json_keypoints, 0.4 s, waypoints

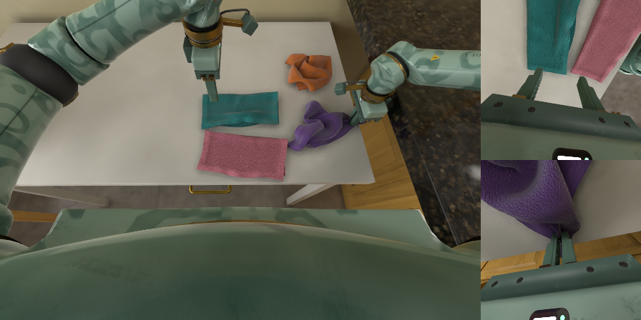R 474 -364 796, -1 -14 -99, 100 0 0, 6. L 482 65 939, 0 -1 -100, -100 0 0, 63. Base. Head 0 69. Camera 144 0 1291, 36 0 -93, 0 -100 0
{"right": {"points": [474.9, -347.7, 915.3, 461.2, -364.4, 796.5, 487.3, -364.5, 796.4]}, "left": {"points": [482.3, 66.0, 1059.4, 440.8, 65.2, 939.5, 523.3, 65.1, 939.3]}, "base": [0.0, 0.0, 0.000], "head": [0.002, 1.200]}

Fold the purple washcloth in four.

{"right": {"points": [474.8, -339.2, 963.8, 463.8, -356.8, 845.2, 483.8, -356.9, 845.0]}, "left": {"points": [480.8, 90.2, 1060.7, 447.7, 74.3, 941.8, 513.0, 74.1, 941.6]}, "base": [0.0, -0.1, 0.000]}
